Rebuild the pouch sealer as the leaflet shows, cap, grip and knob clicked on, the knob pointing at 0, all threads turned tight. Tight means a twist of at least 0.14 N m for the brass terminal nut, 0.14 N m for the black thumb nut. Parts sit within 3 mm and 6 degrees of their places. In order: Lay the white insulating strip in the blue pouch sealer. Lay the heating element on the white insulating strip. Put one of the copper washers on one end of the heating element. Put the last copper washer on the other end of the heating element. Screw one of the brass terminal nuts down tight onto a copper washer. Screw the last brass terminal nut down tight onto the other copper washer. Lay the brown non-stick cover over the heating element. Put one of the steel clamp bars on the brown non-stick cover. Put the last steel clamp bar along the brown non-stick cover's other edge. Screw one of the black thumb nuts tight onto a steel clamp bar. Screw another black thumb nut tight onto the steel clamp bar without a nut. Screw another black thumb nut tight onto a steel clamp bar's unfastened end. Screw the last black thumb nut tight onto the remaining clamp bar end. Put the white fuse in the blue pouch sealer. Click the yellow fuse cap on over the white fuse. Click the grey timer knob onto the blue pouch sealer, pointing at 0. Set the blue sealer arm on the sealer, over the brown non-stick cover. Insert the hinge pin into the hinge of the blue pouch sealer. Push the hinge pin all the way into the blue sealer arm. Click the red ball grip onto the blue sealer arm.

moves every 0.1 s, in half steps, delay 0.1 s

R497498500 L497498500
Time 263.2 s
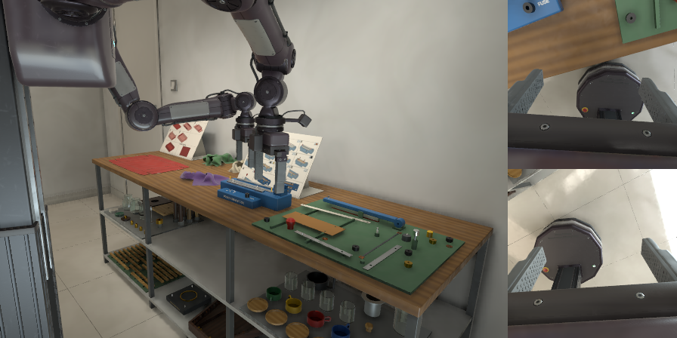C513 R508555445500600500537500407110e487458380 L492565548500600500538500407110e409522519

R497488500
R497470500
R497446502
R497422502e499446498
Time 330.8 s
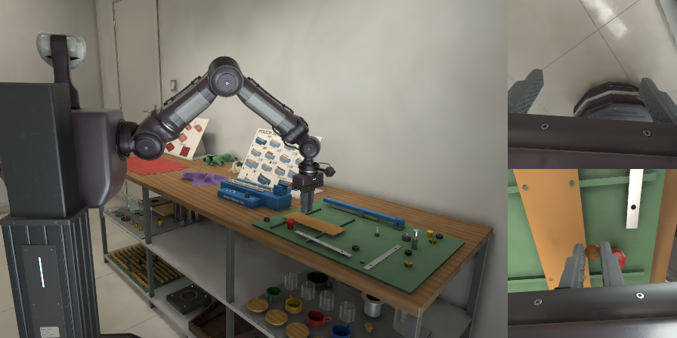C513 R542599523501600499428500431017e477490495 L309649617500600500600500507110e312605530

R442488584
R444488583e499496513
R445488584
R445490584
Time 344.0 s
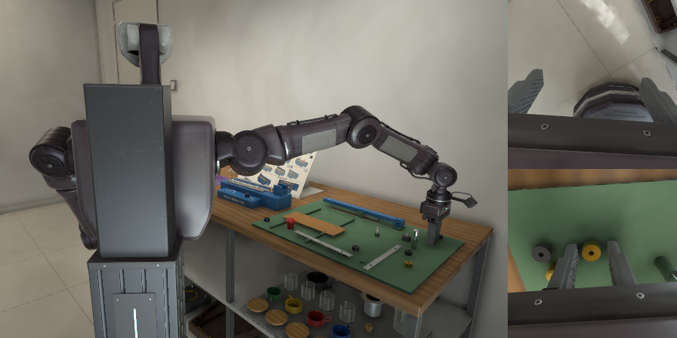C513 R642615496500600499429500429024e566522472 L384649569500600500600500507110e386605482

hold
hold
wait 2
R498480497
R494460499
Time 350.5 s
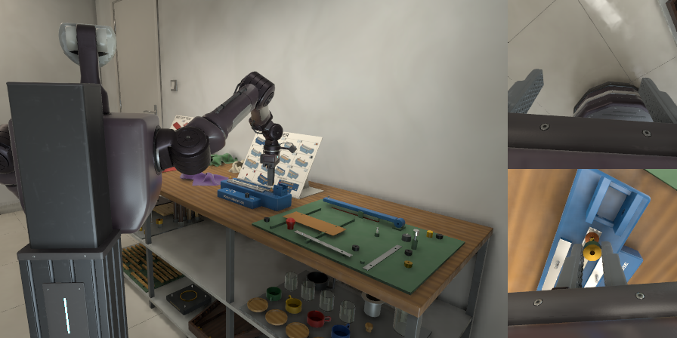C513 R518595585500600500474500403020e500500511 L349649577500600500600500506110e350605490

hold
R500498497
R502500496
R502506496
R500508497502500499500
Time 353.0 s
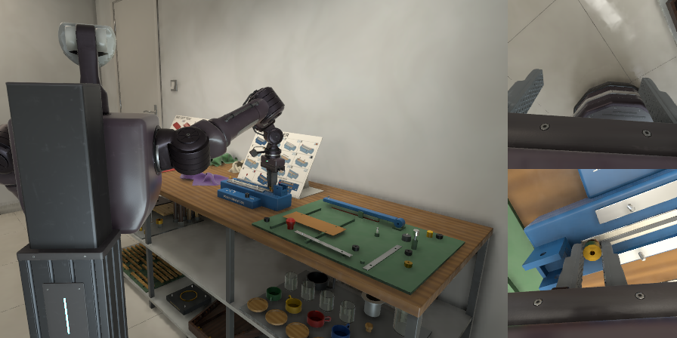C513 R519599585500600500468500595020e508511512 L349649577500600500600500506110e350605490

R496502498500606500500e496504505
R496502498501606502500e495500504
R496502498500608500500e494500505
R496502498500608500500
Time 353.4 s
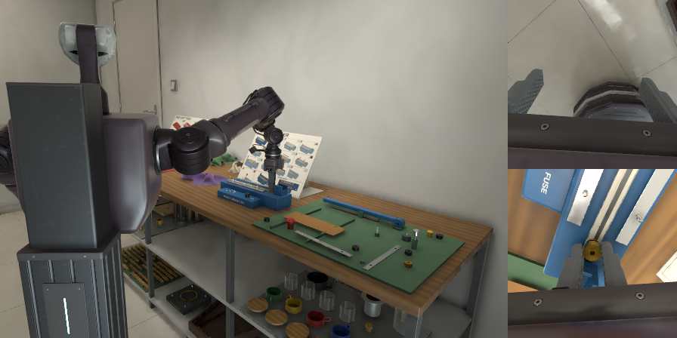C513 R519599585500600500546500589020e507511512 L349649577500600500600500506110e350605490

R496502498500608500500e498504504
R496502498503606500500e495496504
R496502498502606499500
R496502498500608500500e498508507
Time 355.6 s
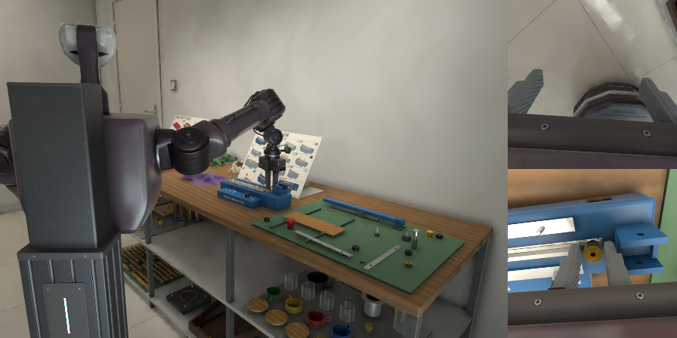C513 R518600585501600500574500433026e508512512 L349649577500600500600500506110e350605490

R498498497500418500500
R498498497500400500500
R498498497500396500500
R499496498500396500500
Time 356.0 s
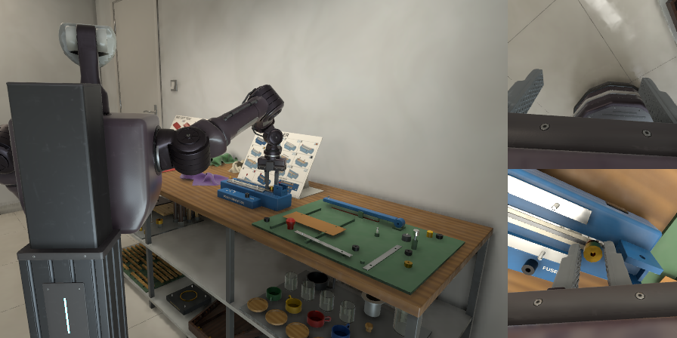C513 R518600585500600500600500492026e506508511 L349649577500600500600500506110e350605490

R499496498500398500500
R498498497500398500500
R499498498502396499500
R499498498502396499500
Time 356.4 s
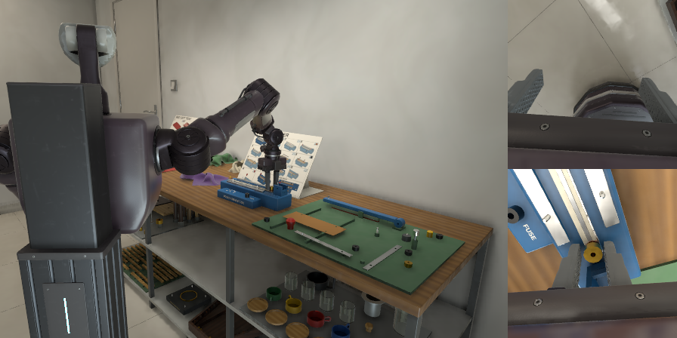C513 R519600585500600500576500565026e503504512 L349649577500600500600500506110e350605490

R499496498499398498500
R498498497499398498500e485494511
R499498498500396500500e496504505
R500498497500398500500e499506506
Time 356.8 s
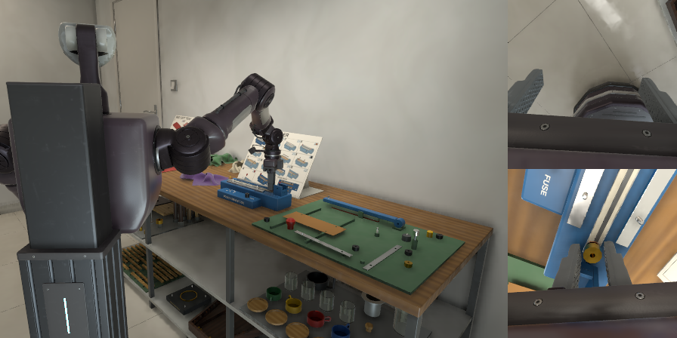C513 R518600585500600500508500600026e501502512 L349649577500600500600500506110e350605490

R500498497500398500500e496504505
R496498498500398500500e496504505
R496498498500396500500e496506505
R497496500500396500500e498506507
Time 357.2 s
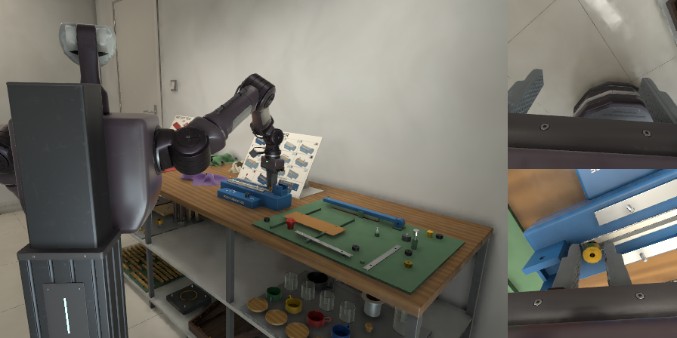C513 R518600585500600500435500576026e501502512 L349649577500600500600500506110e350605490

R499496498500398500500e496502505
R498498497500398500500e496502505
R498498497500396500500e496504505
R499498498502396499500e496504505
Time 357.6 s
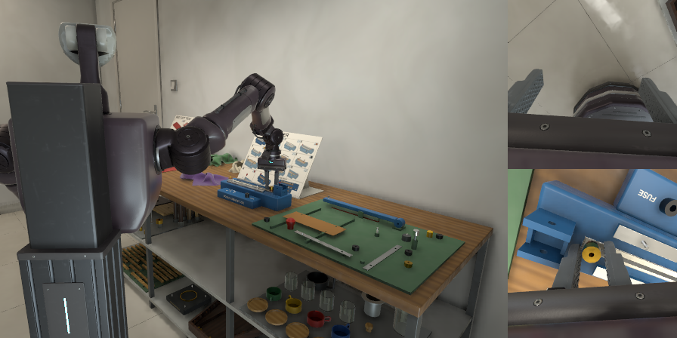C513 R518600585500600500400500508026e501501512 L349649577500600500600500506110e350605490

R499498498502396499500e496504505
R498496497500396500500e496504508
R498496497500398500500e497506510
R499498498500398500500e498508507
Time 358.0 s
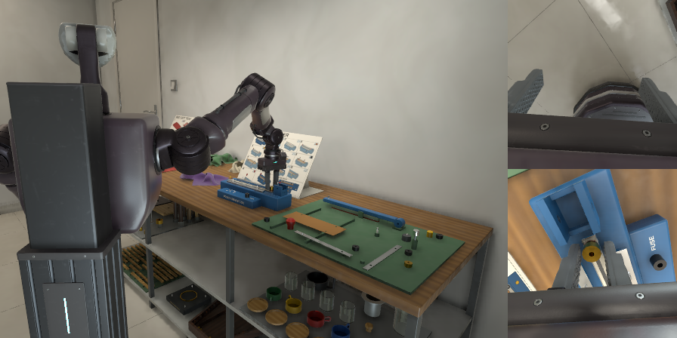C513 R518600585500600500424500435026e501501512 L349649577500600500600500506110e350605490

R499498498500398500500e496506508
R498498497499396498500e493502508
R498498497499404498500
R498496497500440500500
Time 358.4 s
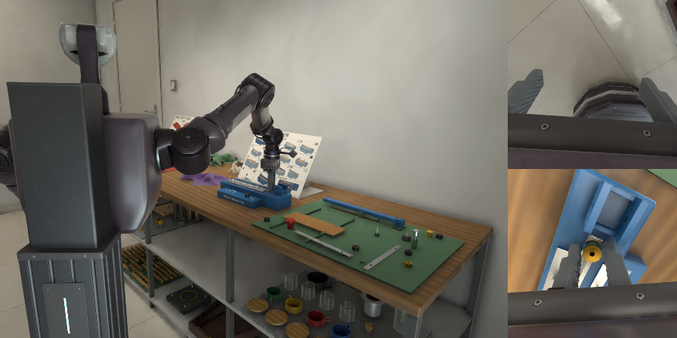C513 R518600585501600500490500401026e499501512 L349649577500600500600500506110e350605490

hold
hold
hold
hold
hold
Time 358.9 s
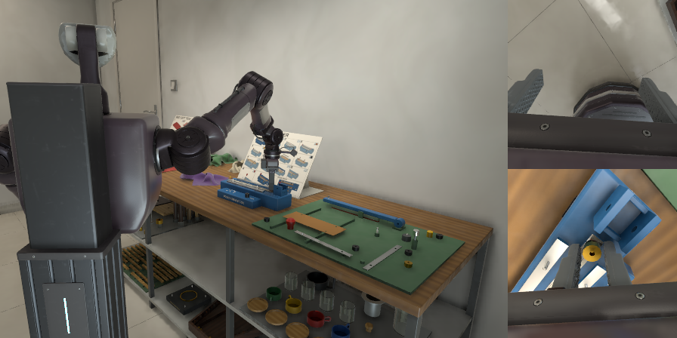C513 R518600585500600500499500400026e499500512 L349649577500600500600500506110e350605490

R499498498
hold
hold
R498498497
hold
R499498498500500500474
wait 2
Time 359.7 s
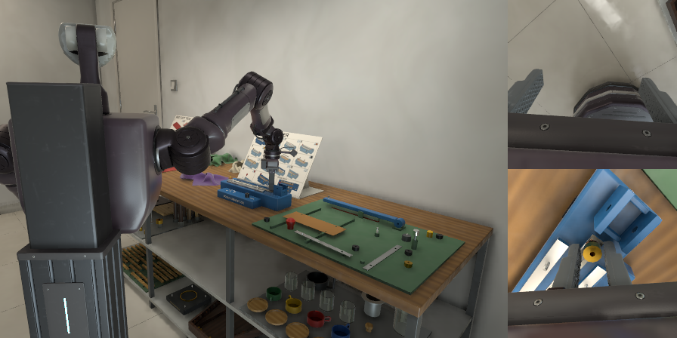C513 R518600585500600500499500400026e499500513 L349649577500600500600500506110e350605490

hold
hold
hold
R498496497502506499500
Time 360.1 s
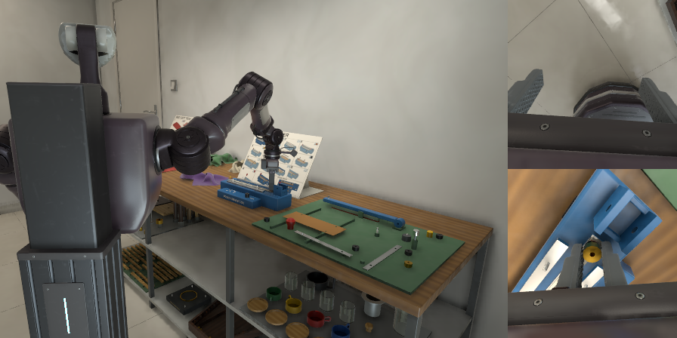C513 R518600585500600500498500400020e499500513 L349649577500600500600500506110e350605490

R499496498502542499500
R499496498500582500500
R499496498500600500500
R499496498502604499500
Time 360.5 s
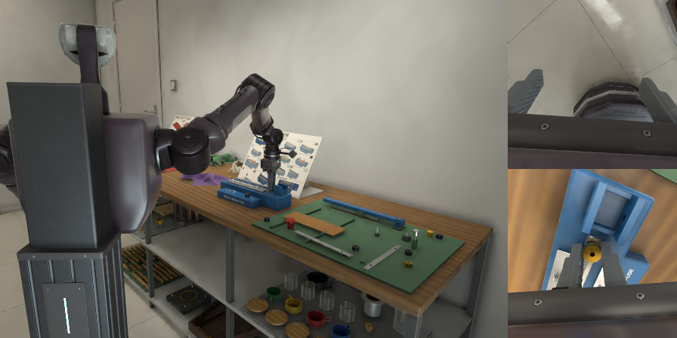C513 R518600585500600500450500414020e501503512 L349649577500600500600500506110e350605490

R499496498502604499500e520530503
R499496498503604500500
R498496497503602500500
R498496497502602499500
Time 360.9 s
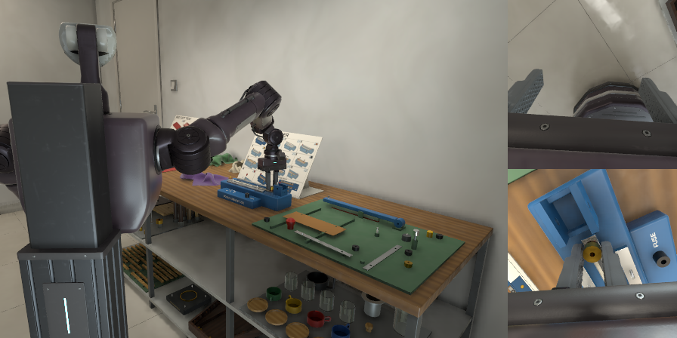C513 R519600585500600500403500475020e506508512 L349649577500600500600500506110e350605490

R498496497500604500500
R498496497500602500500
R498496497500602500500
R498496497500604500500e496508505
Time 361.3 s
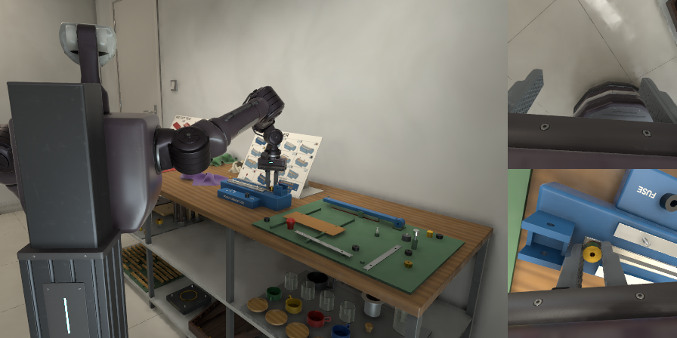C513 R519600585500600500414500551020e508511512 L349649577500600500600500506110e350605490

R498496497502604499500e495502506
R498496497502602499500e495500506
R498496497501602502500e495502506
R498496497501604502500e495502506
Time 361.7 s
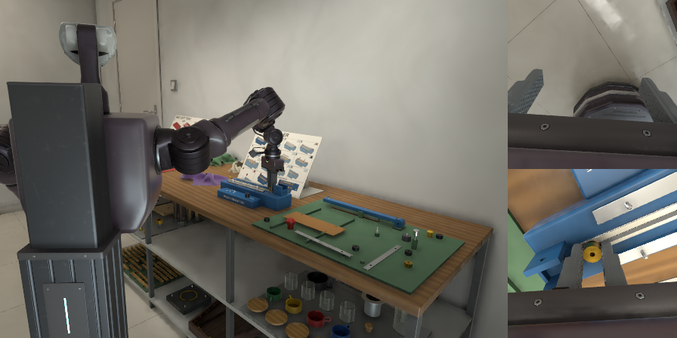C513 R519600585500600500484500599020e508511512 L349649577500600500600500506110e350605490

R498496497500604500500
R498496497502602499500e495502506
R498496497502602499500
R498496497500604500500e494500505
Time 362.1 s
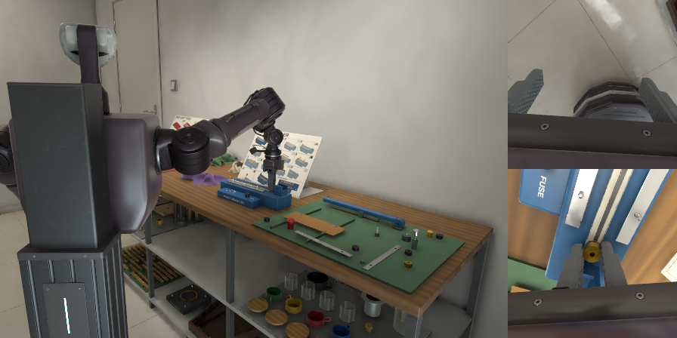C513 R519600585501600500550500587020e508512512 L349649577500600500600500506110e350605490

R498496497500604500500
R498496497500604500500e495502506
R498496497502604499500e494498505
R498496497502602499500e494498505
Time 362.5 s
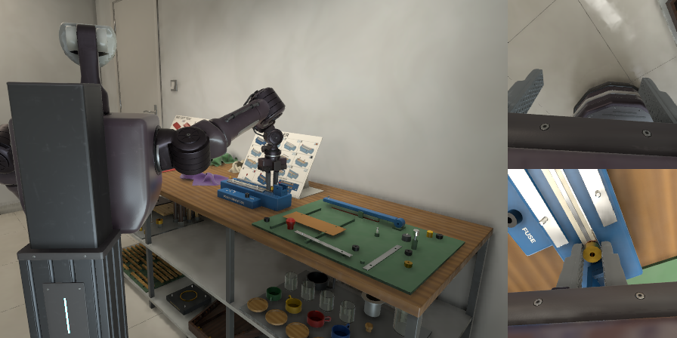C513 R519600585500600500599500516020e508511512 L349649577500600500600500506110e350605490

R498496497502602499500e495502506
R498496497500604500500e495502506
R498496497500604500500
R498496497502596499500e498506507
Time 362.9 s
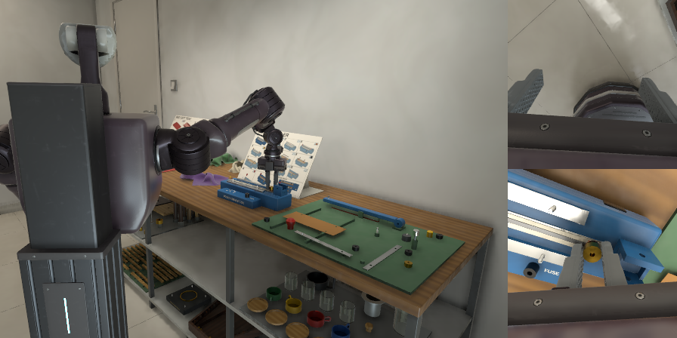C513 R519600585500600500586499450020e508512512 L349649577500600500600500506110e350605490

R498496497502560499500
hold
R498496497500504500500
hold
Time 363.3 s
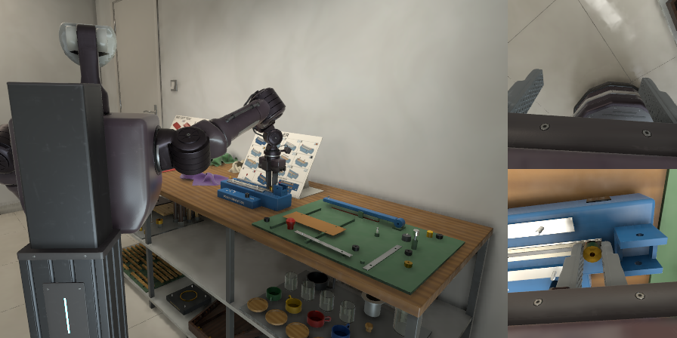C513 R519600585501600500570499428020e508512512 L349649577500600500600500506110e350605490

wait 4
R498494497
hold
hold
R498494497500500500510
R498494497500500500506
hold
hold
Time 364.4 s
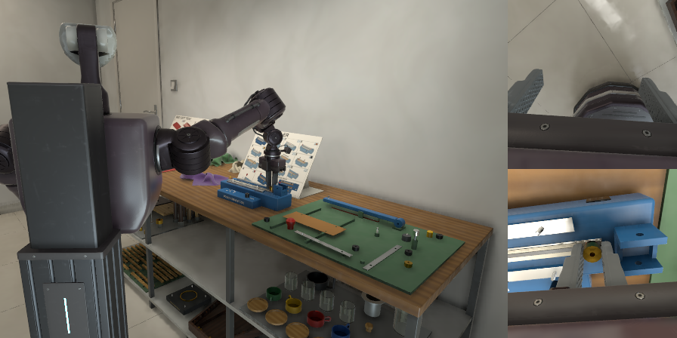C513 R518600585501600500570500428029e508511511 L349649577500600500600500506110e350605490

R499498496500476500500
R499500496500434500500
R498498497500406500500
R499496498500398500500
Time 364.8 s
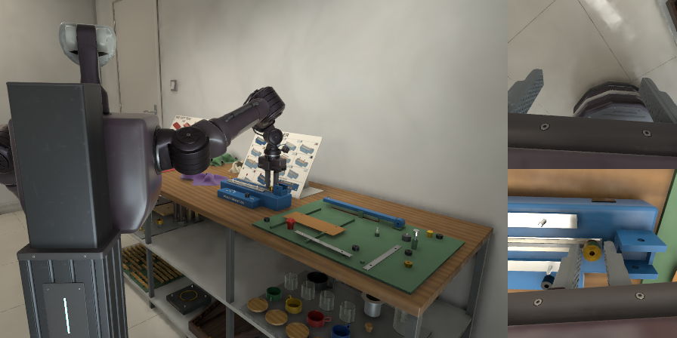C513 R519600585500600500589500455026e507509511 L349649577500600500600500506110e350605490

R499498498500398500500
R498498497500396500500
R498498497499396498500
R499496498500398500500
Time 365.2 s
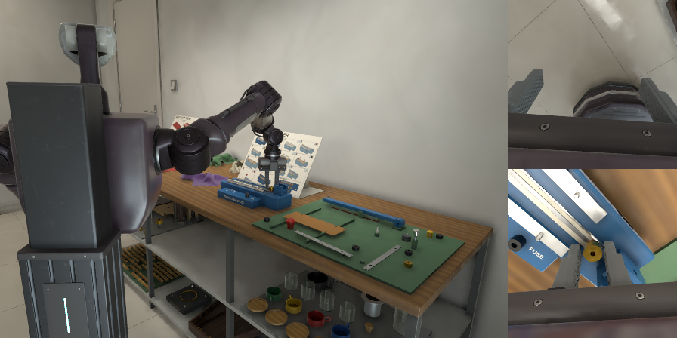C513 R519600585500600500595500531026e504505512 L349649577500600500600500506110e350605490

R499498498500398500500
R500496497502398499500
R498496497500396500500e489496505
R498498497500396500500e495504506
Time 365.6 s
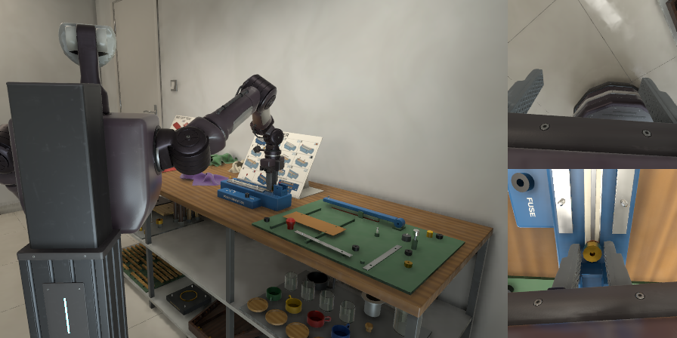C513 R519600585500600500546500589026e501502512 L349649577500600500600500506110e350605490

R499498498500398500500e498506507
R499496498502398499500e496502508
R499498498502396499500e495502506
R499498498499396498500e496506508
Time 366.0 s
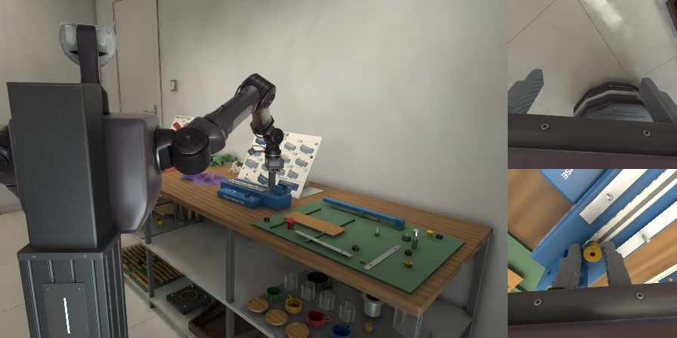C513 R519600585500600500469500595026e501501512 L349649577500600500600500506110e350605490

R499496498499398498500e496506508
R499498498500398500500e498506507
R498498497500396500500e496504505
R498498497500396500500e496504505
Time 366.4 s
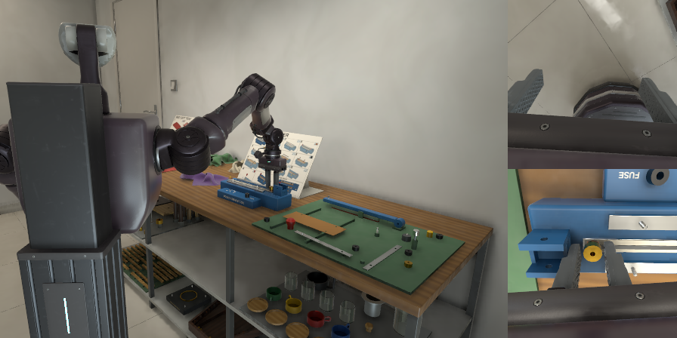C513 R519600585500600500411500546026e501501512 L349649577500600500600500506110e350605490

R498498497500398500500e498506507
R497496500500398500500e498504507
R499496498500396500500e496504508
R498498497500396500500e495504506
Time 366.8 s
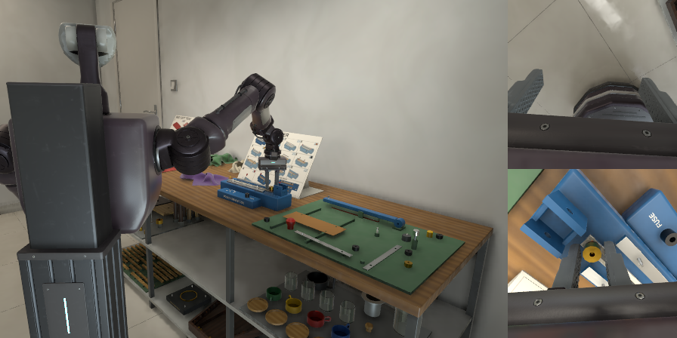C513 R519600585500600500408500460026e501501512 L349649577500600500600500506110e350605490

R498498497500398500500e496504505
R498496497500398500500e498504507
R498498497500396500500e496504505
R498498497500396500500e493502508
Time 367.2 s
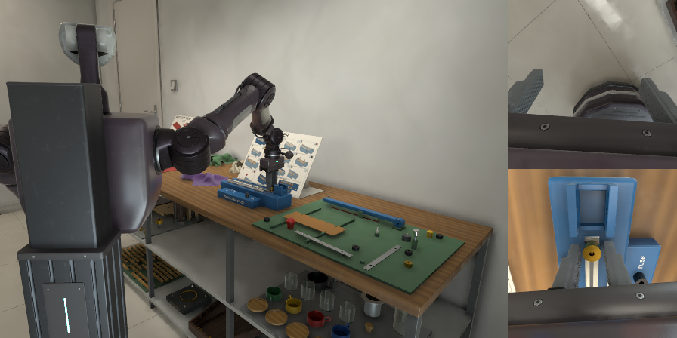C513 R518600585500600500454500411026e501501512 L349649577500600500600500506110e350605490

R499496498500420500500
R499496498500462500500
R498498497
hold
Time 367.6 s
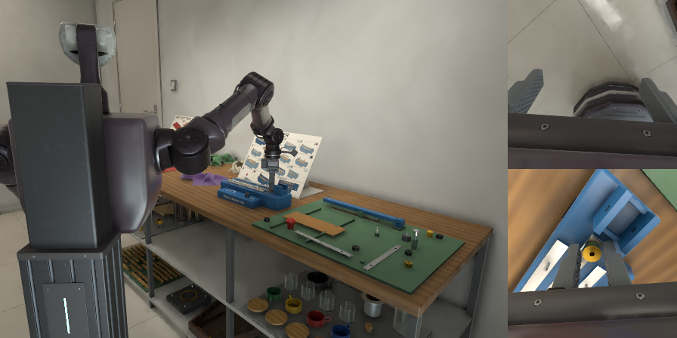C513 R518600585500600500499500400026e500500512 L349649577500600500600500506110e350605490

hold
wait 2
R499500498
hold
hold
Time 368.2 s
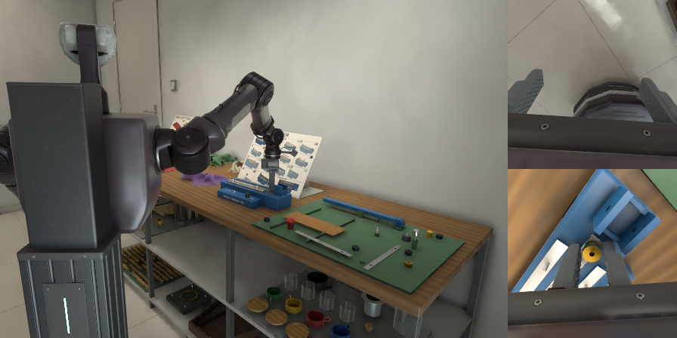C513 R519600585500600500499500400026e500500512 L349649577500600500600500506110e350605490

hold
R498496497502500499474
hold
hold
hold
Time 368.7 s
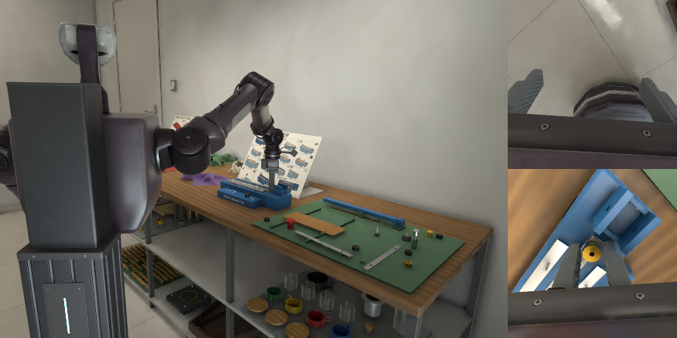C513 R519600585500600501499501400024e500500512 L349649577500600500600500506110e350605490

hold
hold
R498498497500522500500
R498498497500564500500
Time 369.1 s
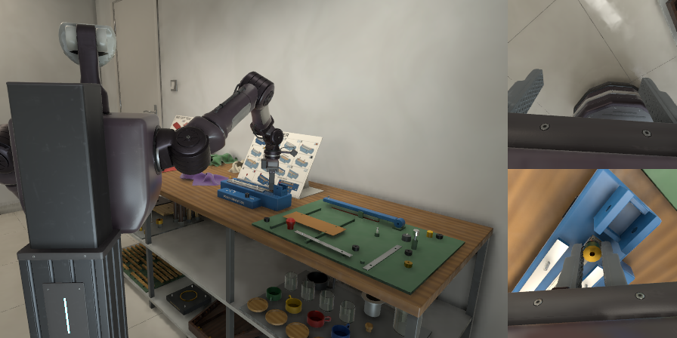C513 R519600585500600501492501400020e500500512 L349649577500600500600500506110e350605490

R498498497500594500500
R498498497500602500500
R498498497500604500500e515530507
R498498497501604502500
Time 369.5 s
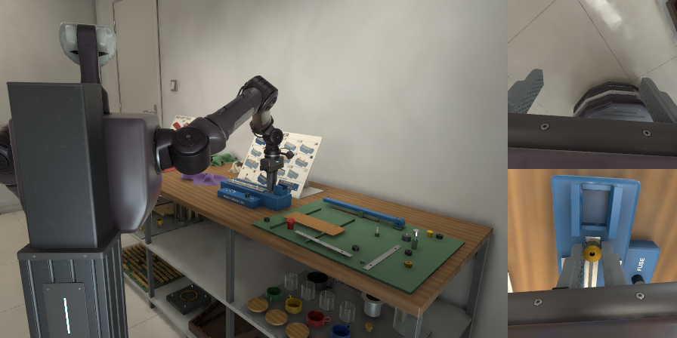C513 R519600585501600500426501432020e504505512 L349649577500600500600500506110e350605490

R498498497501602502500
R498498497500602500500
R498498497500604500500
R498498497500604500500
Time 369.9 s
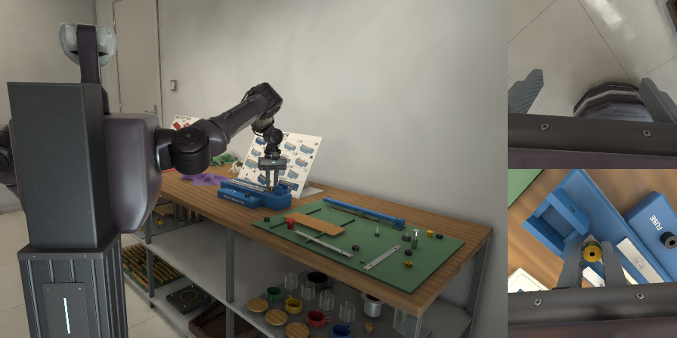C513 R519600585501600500400501504020e507509512 L349649577500600500600500506110e350605490

R498498497500602500500
R498498497501602502500e500512507
R498498497503604500500
R498498497502604499500e495502506
